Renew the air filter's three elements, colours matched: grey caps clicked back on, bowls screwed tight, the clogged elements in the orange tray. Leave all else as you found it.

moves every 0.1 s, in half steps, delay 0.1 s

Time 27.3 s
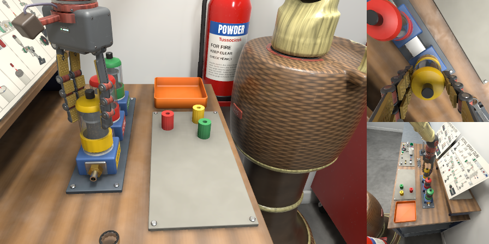C532 R455564355500600500589500454053e524432406

R504496503500408500500
R504496503502388500500
R501496504502386500500
R501496504502386500500
R499496504500388500500
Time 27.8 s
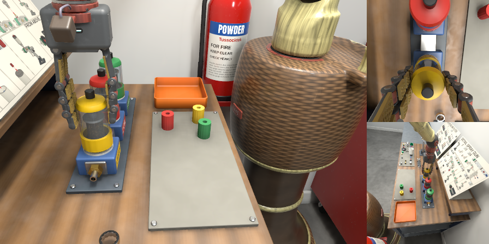C532 R456564355500600500597500525053e524432406

R497496504500388500500
R497496504500386502500
R496496501500386502500
R496494501500386502500
R494494501500386502500
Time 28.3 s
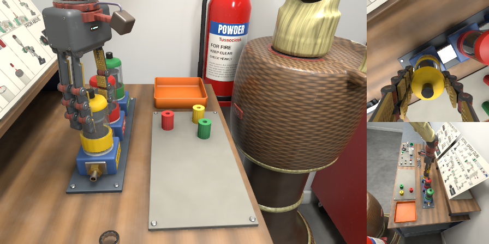C532 R456564356501600500529500596053e524432406

R494494499500386502500
R494494499500388502500
R494494497500388502500
R494494497500386502500
R495494495497386504500
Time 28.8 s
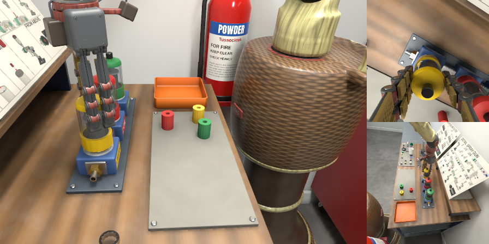C532 R456564356501600501433500575053e523432406

R495494495497386504500
R497494493498394502500
R497490493498432502500
R500488498
R500488500497496504500
